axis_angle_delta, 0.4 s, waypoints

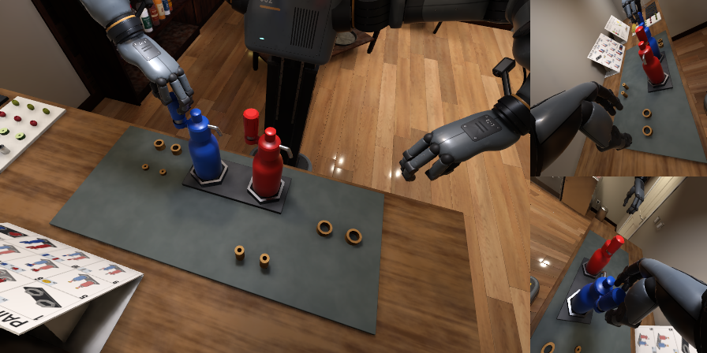R 514 -169 299, 2 -2 -100, 31 95 -1, 49, tips 17 14 124, 26 79 125, 6 79 125, -13 40 67. L 539 368 308, 0 0 -100, -51 86 0, 48, tips 17 -15 124, 26 -79 124, 6 -79 125, -13 -40 66. Base. Camera 910 147 704, -54 -13 -83, -28 96 4

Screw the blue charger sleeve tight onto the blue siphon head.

right position: 0.0 0.1 0.0; rotation: 0.01 0.01 1.00 41.9; gripper: 4.9; thumb: 0.0 -0.1 0.0; index: 0.0 0.0 0.0; middle: 0.0 0.0 0.0; ring: 0.0 0.0 -0.1
left position: 0.0 0.0 0.0; gripper: 4.7; thumb: 0.0 0.0 0.0; index: 0.0 0.0 0.0; middle: 0.0 -0.1 0.0; ring: 0.0 0.0 0.0
base: 0.0 0.0 0.0
